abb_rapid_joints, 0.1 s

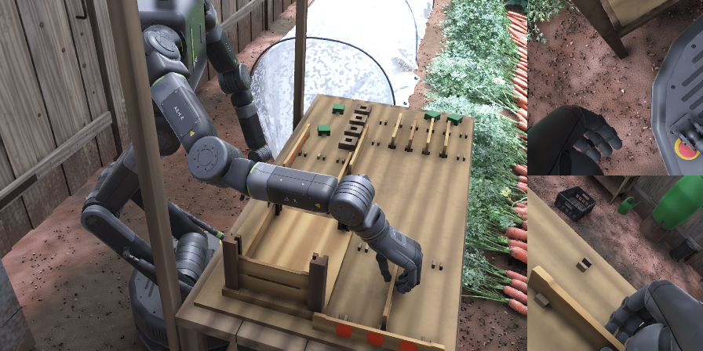R joints 51 49 -16 45 55 -62 -20, 571 -601 902, 0 0 -100, 99 -12 0, 9, tips 15 33 124, 21 60 125, 4 54 126, -13 56 121, -27 58 109. L joints 22 20 -97 34 65 -25 28, 171 250 411, -65 5 -76, -76 8 65, 42, tips 15 -18 125, 21 -75 125, 4 -75 125, -12 -76 122, -27 -78 109. Torso joints 325. Base. Camera 368 -1355 1672, -7 82 -57, 100 8 -1
T_ROB_R: MoveAbsJ [50.7,48.9,-16.1,44.7,55.1,-61.5,-19.6], vmax, fine, tool0;
T_ROB_R: g_MoveTo 9.3;
T_ROB_R: Set_thumb [15.0,32.9,124.1];
T_ROB_R: Set_index [20.9,60.4,125.1];
T_ROB_R: Set_middle [3.8,54.1,125.5];
T_ROB_R: Set_ring [-12.7,56.4,121.3];
T_ROB_R: Set_little [-27.4,58.2,108.8];
T_ROB_L: MoveAbsJ [22.3,19.8,-96.7,33.6,65.5,-24.6,28.2], vmax, fine, tool0;
T_ROB_L: g_MoveTo 41.7;
T_ROB_L: Set_thumb [15.1,-18.3,124.5];
T_ROB_L: Set_index [21.0,-74.7,125.2];
T_ROB_L: Set_middle [4.1,-75.3,125.3];
T_ROB_L: Set_ring [-12.4,-75.9,121.7];
T_ROB_L: Set_little [-27.3,-77.7,109.0];
Set_torso [325.3];
Set_base [0.0,0.0,0.0];

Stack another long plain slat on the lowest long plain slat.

T_ROB_R: g_MoveTo 4.5;
T_ROB_R: Set_thumb [15.0,37.9,123.1];
T_ROB_R: Set_index [20.9,57.4,124.1];
T_ROB_R: Set_middle [3.8,54.1,124.5];
T_ROB_R: Set_ring [-12.7,52.4,121.3];
T_ROB_R: Set_little [-27.4,54.2,108.8];
T_ROB_L: g_MoveTo 41.5;
T_ROB_L: Set_thumb [14.7,-18.3,124.0];
T_ROB_L: Set_index [20.9,-74.9,125.2];
T_ROB_L: Set_middle [4.1,-75.2,125.4];
T_ROB_L: Set_ring [-12.4,-75.7,121.7];
T_ROB_L: Set_little [-27.0,-77.3,108.9];
